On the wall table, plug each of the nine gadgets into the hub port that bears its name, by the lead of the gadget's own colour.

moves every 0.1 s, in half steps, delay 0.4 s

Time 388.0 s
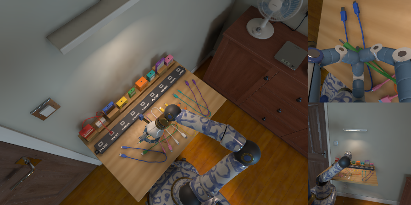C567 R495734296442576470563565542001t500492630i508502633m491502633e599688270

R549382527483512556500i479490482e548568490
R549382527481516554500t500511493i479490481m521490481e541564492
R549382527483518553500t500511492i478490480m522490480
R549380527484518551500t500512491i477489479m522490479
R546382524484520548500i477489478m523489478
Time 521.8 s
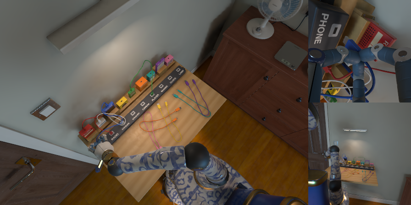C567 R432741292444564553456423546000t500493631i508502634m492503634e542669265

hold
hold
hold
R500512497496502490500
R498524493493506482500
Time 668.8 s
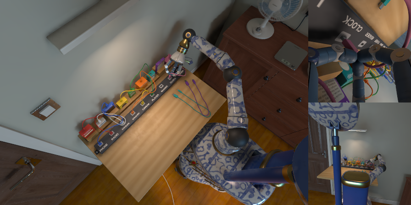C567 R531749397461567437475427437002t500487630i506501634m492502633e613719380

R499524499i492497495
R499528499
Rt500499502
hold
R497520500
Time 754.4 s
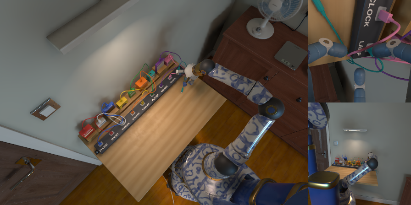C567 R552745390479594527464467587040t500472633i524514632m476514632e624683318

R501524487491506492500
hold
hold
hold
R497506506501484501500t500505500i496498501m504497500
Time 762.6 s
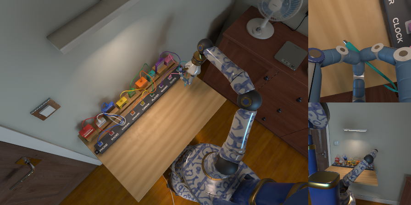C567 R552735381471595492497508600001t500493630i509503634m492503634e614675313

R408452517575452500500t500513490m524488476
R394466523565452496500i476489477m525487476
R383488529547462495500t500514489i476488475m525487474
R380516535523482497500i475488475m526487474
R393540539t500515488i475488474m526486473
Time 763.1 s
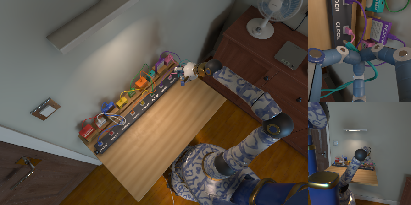C567 R537718385451574547470435570000t500493630i509503634m492503634e618665293

R417560537i474488473m527486472
R447564529501500501500t500516487i474487472m527486471
R465554522i473487471m528486470
R480534512m528485469
R492518506t500517486i473487469m529485468
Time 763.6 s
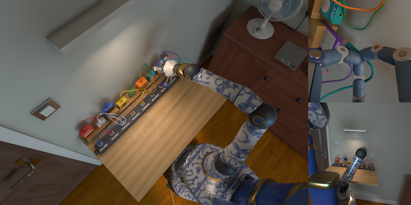C567 R508720393443562553455422543000t500493630i509503634m492503634e602669307

hold
hold
hold
hold
hold
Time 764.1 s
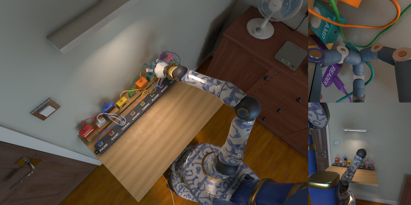C567 R502730397442562553455421542000t500494630i509503634m492503634e597671312

hold
hold
hold
hold
hold
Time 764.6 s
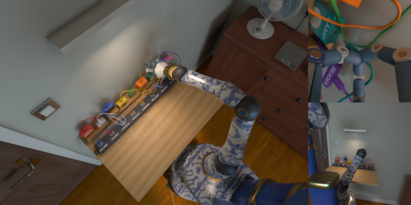C567 R502730398442562554455421542000t500494630i509503634m492503634e597671312

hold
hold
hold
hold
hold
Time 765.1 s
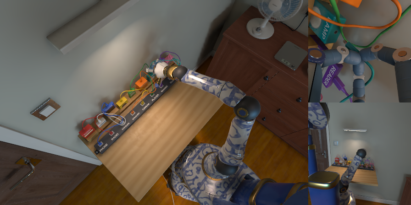C567 R502730398442562554455421542000t500494630i509503634m492503634e597671312

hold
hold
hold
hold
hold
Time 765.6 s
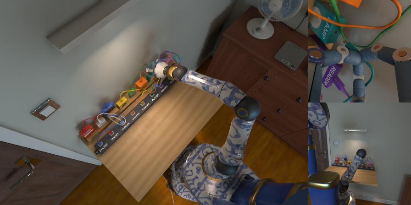C567 R502730398442562554455421542000t500494630i509503634m492503634e597671312

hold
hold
R501512496507500504500
R503524491511500505500
R501526490509500505500
R503520497
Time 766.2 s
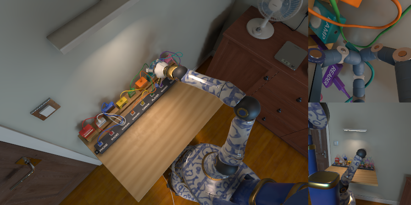C567 R502730398442562554455421542000t500494630i509503634m492503634e597671312

R500514503
R499508507
R496504510
R497504509
R499504504
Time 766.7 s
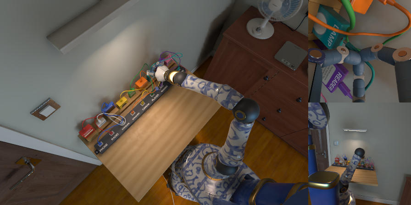C567 R502735397440556557458417537000t500494630i509503634m492503634e594669309

R500504500
R501506499
R500506497
R501506499
hold
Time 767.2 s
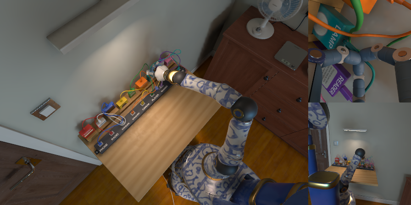C567 R502737398440557557458418537000t500494630i509503634m492503634e593670310

Ri472486469
hold
hold
R500510500
R500516500
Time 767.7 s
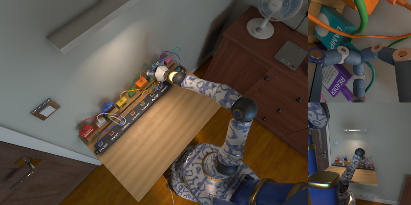C567 R502737398440556557458417537000t500494630i509503634m492503634e593670310

hold
hold
hold
R497514503
R496518504
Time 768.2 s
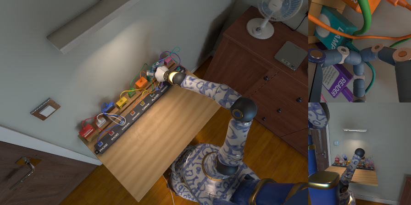C567 R502738398440556557458417537000t500495630i509504634m492504635e592670310

R499522504
R499522501t500516486
R500518500
hold
Rm530483467
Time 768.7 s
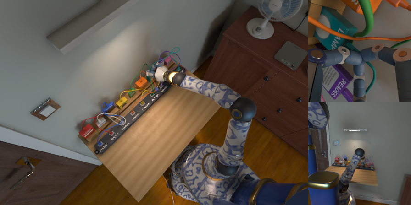C567 R501739398440556557458417537000t500495630i509504634m492504635e591670310

hold
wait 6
R499504501
R500494500
R500492500t500516486
R500494500
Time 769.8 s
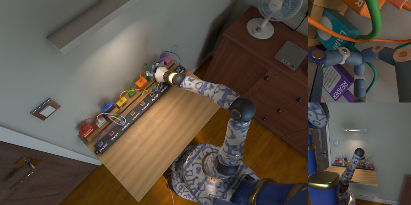C567 R501739398440555558458417536000t500496630i508505634m492505635e591670310

hold
hold
hold
hold
R500502500t500516486i472485469m529484468
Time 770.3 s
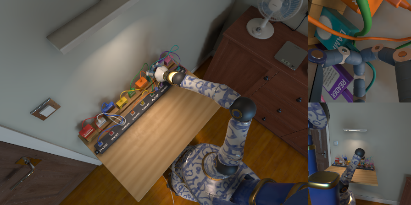C567 R501738398440557557458418537000t500495631i508504635m492504635e592670310

Rt500506496i482491485m519490484
R500502500t500477513i510507507m490506507
R504498496t500459516i534521512m465521512
R518486481t500457514i540525511m459525511
R535468464t500468505m467520506
R555452445497496503500t500479500i515509500m485509500
R566442431494492503500t500489498m496502499
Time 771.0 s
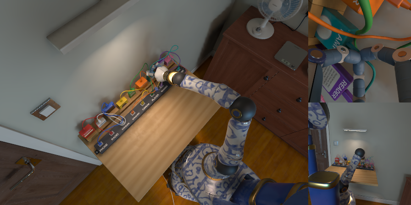C567 R502739398440557557458418537021t500479641i515508640m485508641e592670310

R575436422490490504500i500499500
R573436415489488506500t500501500i499499500
R573436409489486506500t500503501e638532458
R569438405487486507500t500503502
R556446398487484507500
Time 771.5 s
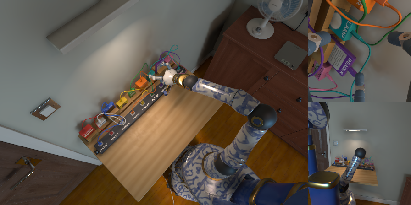C567 R515727383437557553458418539093t500444645i547527646m454526646e613666298

R537458389487484507500
R502478383487484507500
R466500385486486506500
R440518392486486506500
R429528398486486506500
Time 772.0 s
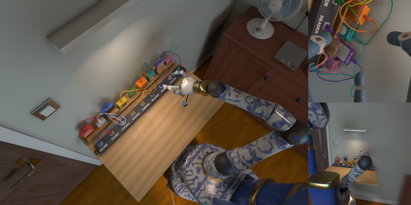C567 R531713356429558539458420543090t500447647i546526646m454526646e642675286

R423532398489488506500
R420532401493492504500
R419532400494494503500
R419534403
R429532412e429464479
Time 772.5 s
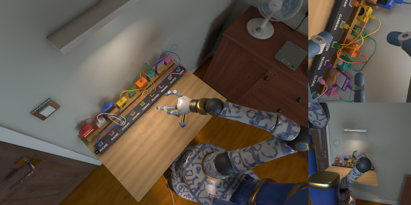C567 R516717328422558525457422546090t500447647i546526646m454526646e640672282

R438528421e441478507
R443522426e445486520
R442522428e438486513
R442522430e434484500
R452518443e442488491
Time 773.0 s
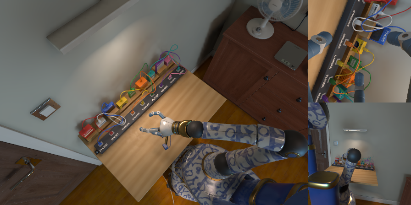C567 R497726305421558523457423547090t500447647i546526646m454526646e621662276

R469512460e459492491
R485506481
hold
hold
hold
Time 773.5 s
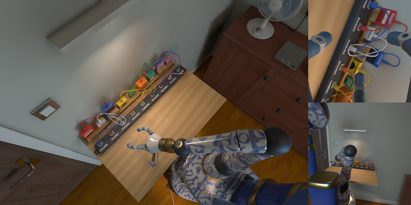C567 R484731289421557522457423547090t500447647i546526646m454526646e606658276

hold
hold
hold
hold
hold
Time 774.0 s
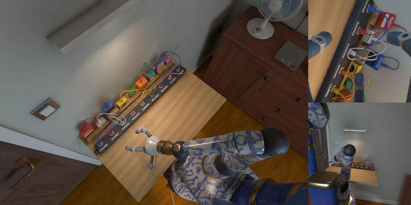C567 R483731289421557522457423547090t500447647i546526646m454526646e605658276

hold
hold
hold
hold
hold
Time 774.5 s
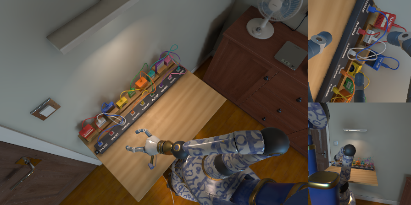C567 R483731289421557522457423547090t500447647i546526646m454526646e605658276

done
